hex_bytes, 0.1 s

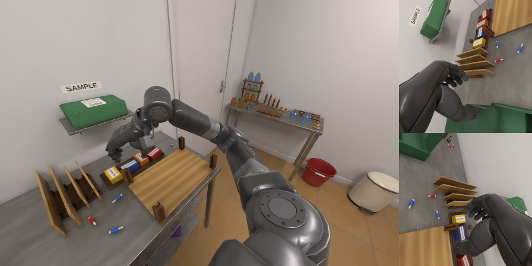R -219 311 331, -9 97 23, -98 -5 -19, 62, tips 15 8 124, 21 85 125, 4 85 125, -13 86 122, -27 87 109. L -457 314 47, -24 97 5, -1 5 -100, 60, tips 15 -9 125, 21 -85 125, 4 -85 125, -13 -86 122, -28 -87 109. Base. Head -50 31. Camera 606, 2 54 84, 100 -3 0

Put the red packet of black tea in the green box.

8037FB7FD8008008005BA8008008008008008008008008008008008008008008008058027FC8008008005FB8008008008008008008008008008008008008008008008396827FF800800
